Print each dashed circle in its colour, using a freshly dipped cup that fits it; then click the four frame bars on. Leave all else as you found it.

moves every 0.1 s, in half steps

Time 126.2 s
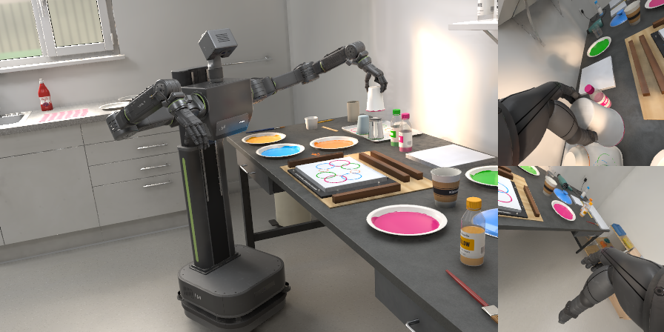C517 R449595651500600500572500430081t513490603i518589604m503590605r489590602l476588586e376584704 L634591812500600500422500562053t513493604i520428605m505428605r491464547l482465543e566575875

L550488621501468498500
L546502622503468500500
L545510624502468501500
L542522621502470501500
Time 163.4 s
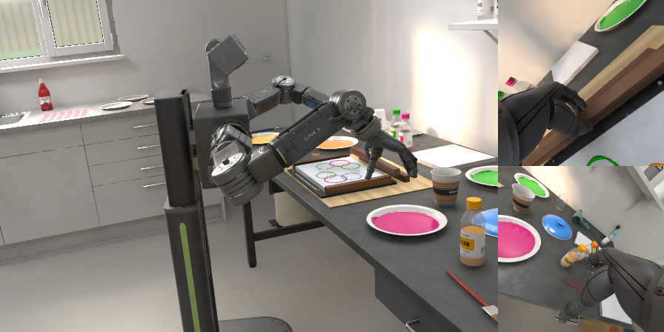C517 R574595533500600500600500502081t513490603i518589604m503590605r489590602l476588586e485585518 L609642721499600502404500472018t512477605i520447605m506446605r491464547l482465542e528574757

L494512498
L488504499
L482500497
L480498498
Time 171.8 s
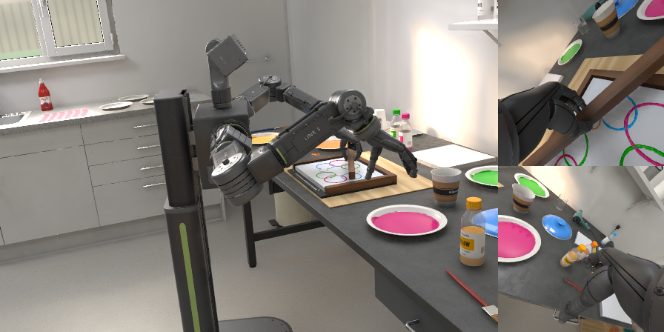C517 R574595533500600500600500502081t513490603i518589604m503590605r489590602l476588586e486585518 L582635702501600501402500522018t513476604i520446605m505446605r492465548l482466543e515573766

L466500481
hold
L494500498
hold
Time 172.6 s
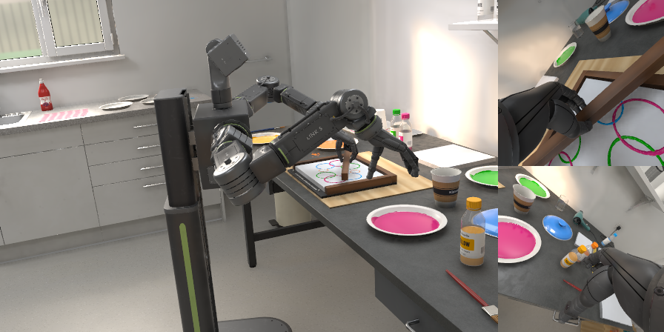C517 R576595534500600500600500504081t513490603i518589604m503590605r489590602l476588586e486585518 L578636701499600499403500524018t513476604i520446605m505446605r492464547l482465543e513573766

B493477535
B491467548
B490460559
B489455567
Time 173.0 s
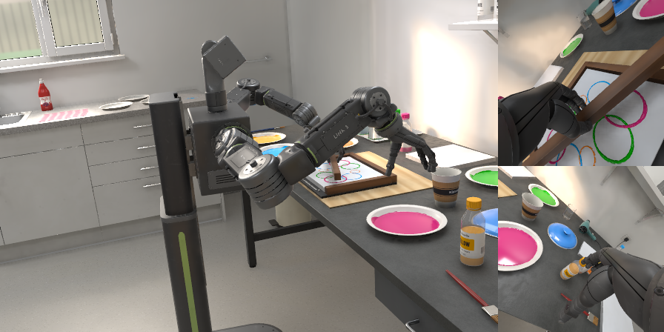C517 R588595537500600500598500519081t513490603i518589604m503590605r489590602l476588586e501585509 L565635703500600499400500508018t513476604i520446605m505446605r492464547l482465543e493573759

B488452571
B488451572
B489453570
B490457565
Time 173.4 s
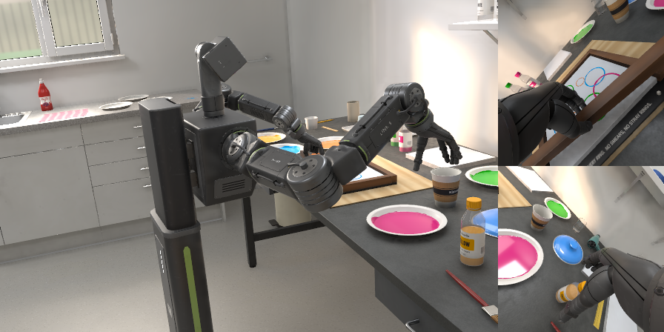C517 R606595546500600500592500540081t513490603i518589604m503590605r489590602l476588586e526585500 L547635703500600500401500487018t513476604i520446605m505446605r492464547l482465543e465573742

B490462557
Lt499489497 B492470546
B494478533
B497488519
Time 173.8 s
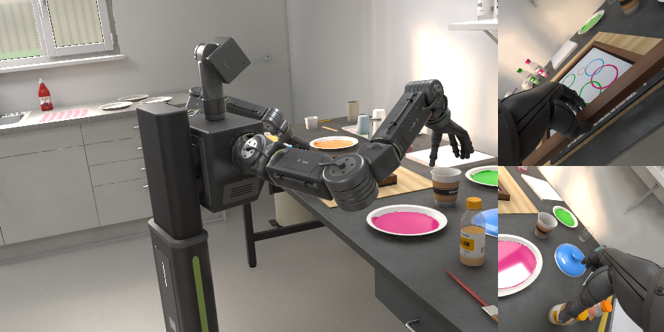C517 R615595553500600500586500551081t513490603i518589604m503590605r489590602l476588586e544585497 L537635701500600500403500474018t512476604i520446605m505446605r492464547l482465543e448573728

hold
hold
hold
hold
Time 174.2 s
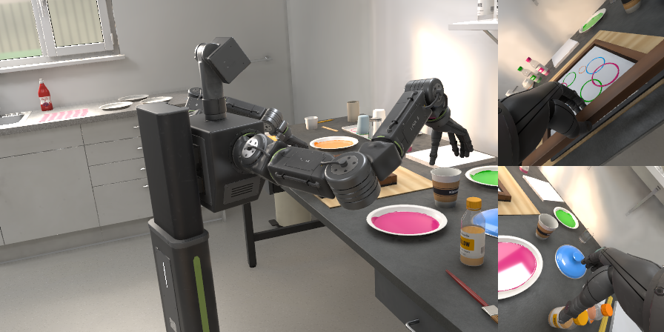C517 R615595554500600500586500552081t513490603i518589604m503590605r489590602l476588586e545585497 L536636702500600499403500474018t512476604i520446605m505446605r492464547l482465543e447573727

hold
hold
hold
hold
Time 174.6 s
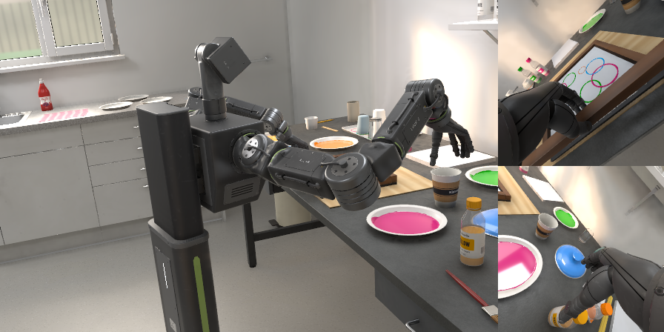C517 R615595554500600500586500552081t513490603i518589604m503590605r489590602l476588586e545585497 L537635702500600499403500474018t512476604i520446605m505446605r492464547l482465543e447573727

L499508502
L499520502503502499500
L499534502
L499540502
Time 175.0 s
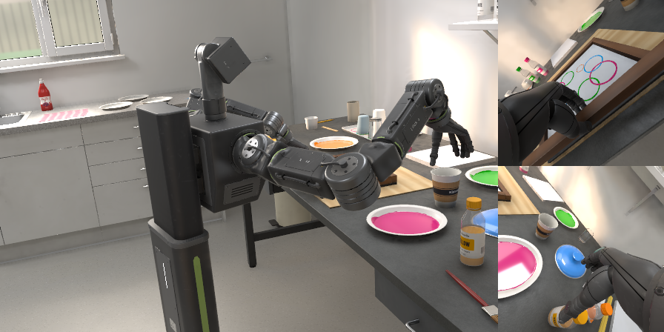C517 R615595554500600500586500552081t513490603i518589604m503590605r489590602l476588586e545585497 L537640702500600501403500475018t512476604i520446605m505446605r492464547l482465543e448574727

L499536502
L501524503
L507512503
L514504504
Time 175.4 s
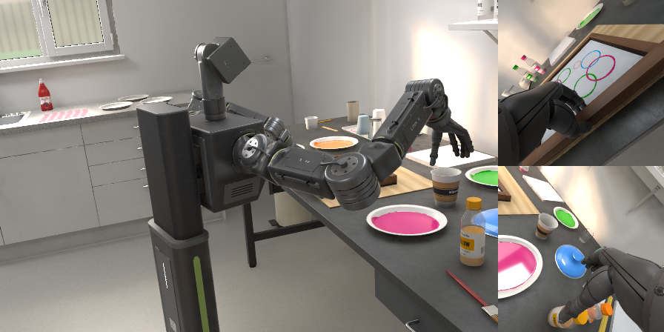C517 R615595554500600500586500552081t513490603i518589604m503590605r489590602l476588586e545585497 L538644703500600501403500475018t512476604i520446605m505446605r492464547l482465543e449577727

L516500503
L514498504
L508500502
L502502501
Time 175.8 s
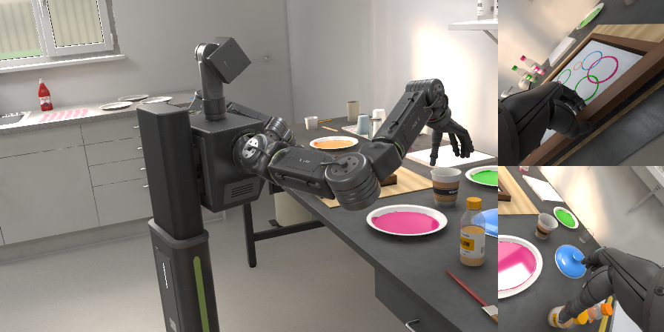C517 R615595554500600500586500552081t513490603i518589604m503590605r489590602l476588586e545585497 L540644703500600500403500475018t512476604i520446605m505446605r492464547l482465543e452576727

L498508499
L497514501
L497514501
Lt501489497i500504499m500507497
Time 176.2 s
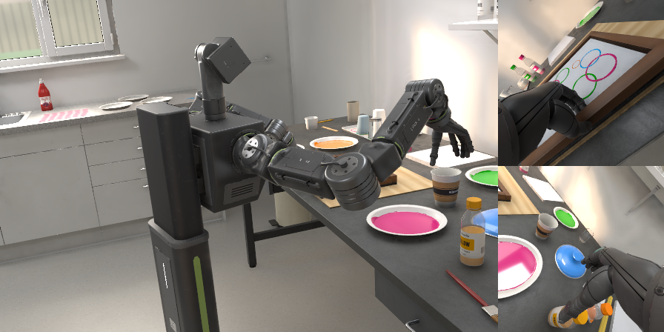C517 R615595554500600500586500552081t513490603i518589604m503590605r489590602l476588586e545585497 L540647703500600501403500475018t512476604i520446605m505446605r492464547l482465543e452577727

hold
hold
hold
Lt500494499i500502500m500504499
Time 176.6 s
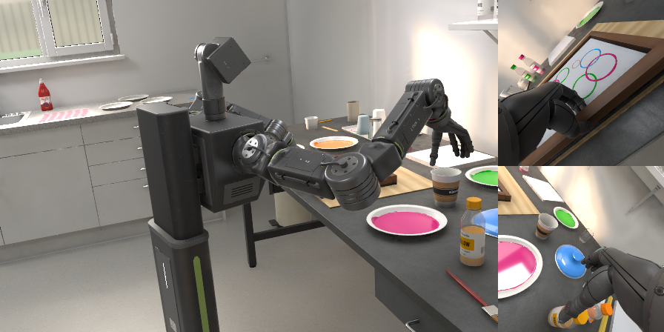C517 R615595554500600500586500552081t513490603i518589604m503590605r489590602l476588586e545585497 L540647703500600501403500475018t512476604i520446605m505446605r492464547l482465543e452578727

Lt499500500i499500500m499500500
L498500499498500499500t500501500i500499500m500499500
Lt500501500i500498500m500498500
Lt500501500i500497500m500497500
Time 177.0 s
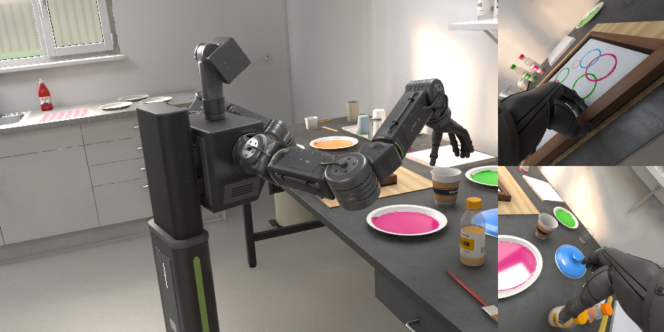C517 R615595554500600500586500552081t513490603i518589604m503590605r489590602l476588586e545585497 L540647703501600500403500475021t512479605i520445605m505445605r492464547l482465543e452578727

L498496499t500502500i500496500m500496500
L498490499t500506499i500491500m500490500r500500501l500500501
L498484499t501505500r500502505l500501504
L497480501i500496500m501496500
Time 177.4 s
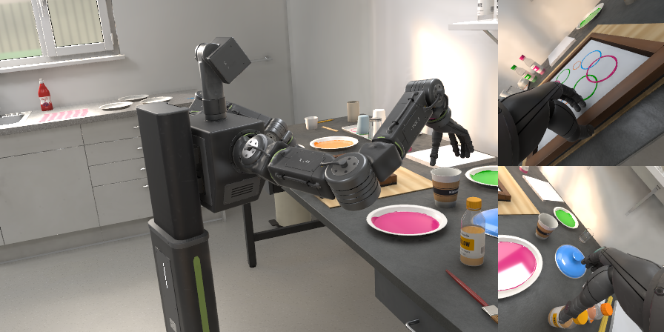C517 R615595554500600500586500552081t513490603i518589604m503590605r489590602l476588586e545585497 L540645703500600500403500475035t512484604i520437605m505436605r492466550l482466546e452577727

L494478499r500501503l500501502e496486498
L475486493r500500502l500500501e480490500
L456496486l500500501
L458510487r500500502
